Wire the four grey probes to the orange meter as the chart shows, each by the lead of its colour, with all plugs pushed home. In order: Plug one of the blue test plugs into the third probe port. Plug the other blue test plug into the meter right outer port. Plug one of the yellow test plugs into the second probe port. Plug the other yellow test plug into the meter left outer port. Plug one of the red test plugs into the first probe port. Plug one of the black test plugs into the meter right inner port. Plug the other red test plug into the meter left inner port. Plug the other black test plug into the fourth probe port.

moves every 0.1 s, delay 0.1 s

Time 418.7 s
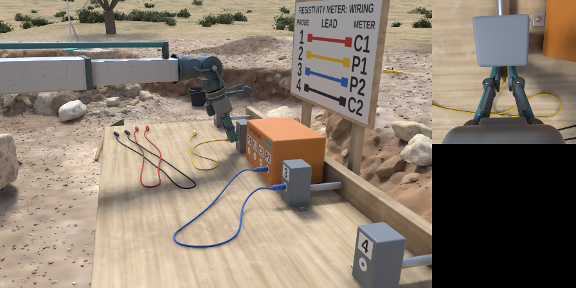C517 R513587554533594508524500403012e472533537

hold
R499499500500500500516
hold
hold
hold
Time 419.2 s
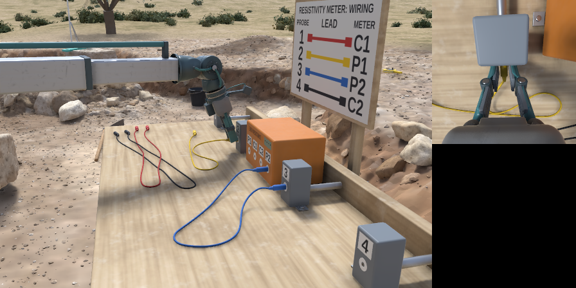C517 R513587554533594508524500403028e472533537

R500501500
hold
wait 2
R494492500
R488484501500499500500
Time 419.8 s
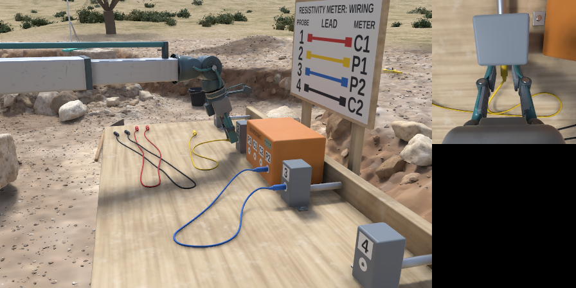C517 R512586554533594508524500403028e471533537

R482479506500493500500
R481481511500487500500
R482487516500481500500
R483491519500478500500
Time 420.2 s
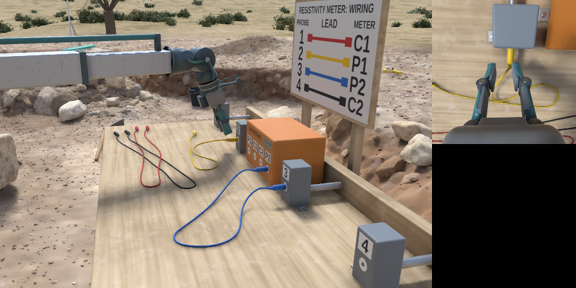C517 R507580556532594511533500406028e467528537

R484493522500477500500
R485495524500477500500
R486497525500477500500
R486498525500477500500
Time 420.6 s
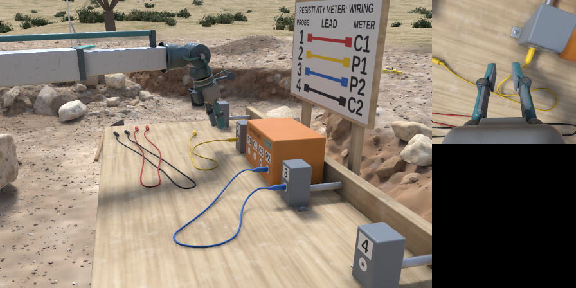C517 R500578565527594520560500420028e463525540

R487499526500477500500
R487500525500477500500
R487501525500477500500
R487501525501477501500
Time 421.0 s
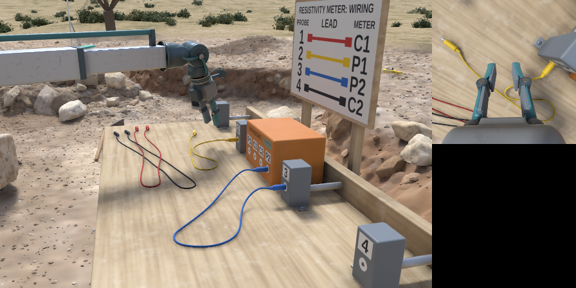C517 R495578574521594527580499440028e462525545

R487502526501477501500
R487502526500477500500
R486504525500477500500
R486504524500478500500
